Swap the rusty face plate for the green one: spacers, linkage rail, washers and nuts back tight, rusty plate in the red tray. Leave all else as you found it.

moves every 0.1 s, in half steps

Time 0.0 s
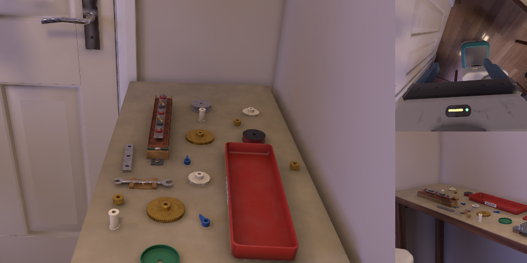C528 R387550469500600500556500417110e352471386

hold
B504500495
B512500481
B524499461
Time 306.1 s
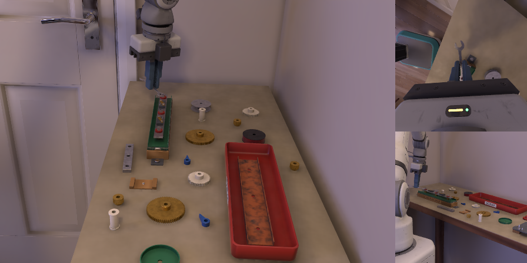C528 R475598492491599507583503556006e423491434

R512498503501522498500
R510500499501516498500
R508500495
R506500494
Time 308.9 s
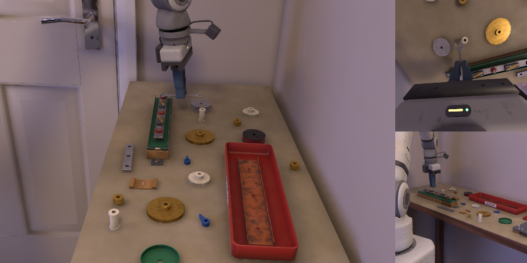C528 R493598480512599502477505403006e425489430

R490500475496550502500
R490500479496536502500
R490500482499528502500
R489500484499526502500
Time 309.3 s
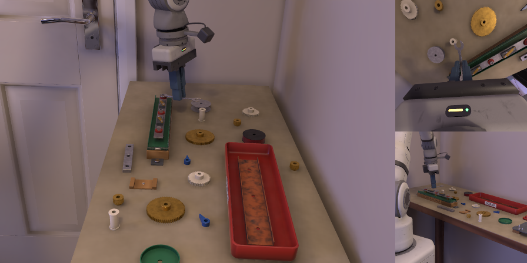C528 R492598477512599498452504412006e424489429

R489500484498524503500
R489500484496524502500
hold
hold
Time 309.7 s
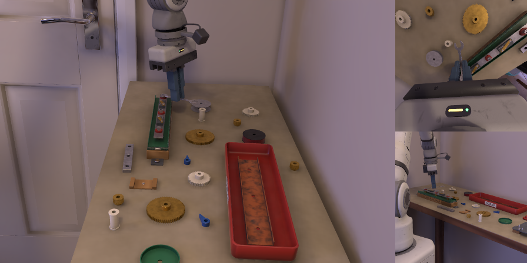C528 R491598476512599497441504419006e424489429

hold
R499500497498492503500
R505498503498482503500
R513496501499484502500
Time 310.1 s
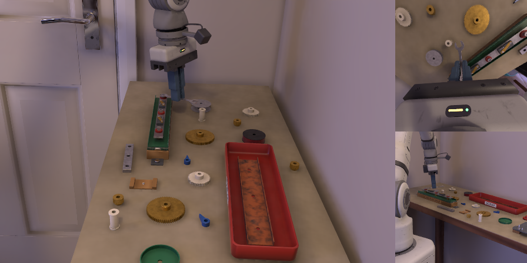C528 R492597476511599496445503416006e425489429

R517490496500492500500
R510480485500494500500
R499472471500490500500
R486478444500486500500
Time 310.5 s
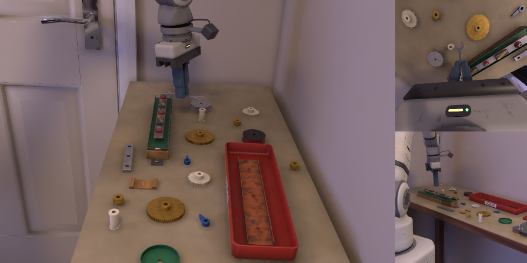C528 R494594473511599497451503413006e424488427

R482490417501482503500
R477498398500480507500
R478500393500480507500
R475500394500478507500
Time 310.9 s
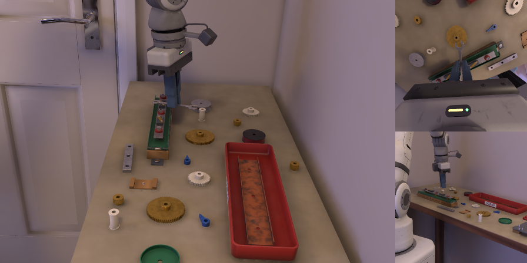C528 R490593453508600499463502407006e419482416

R475498394500478507500
R476498392497478508500
R476500392497480508500
R476500392498480506500
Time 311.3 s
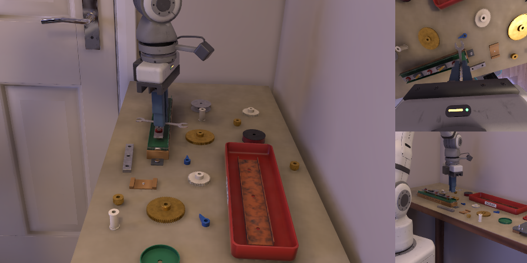C528 R485593434503600500477501403006e414478406

R478500393500478504500
R479512399498476503500
R481528410497476501500
R487554442497478501500
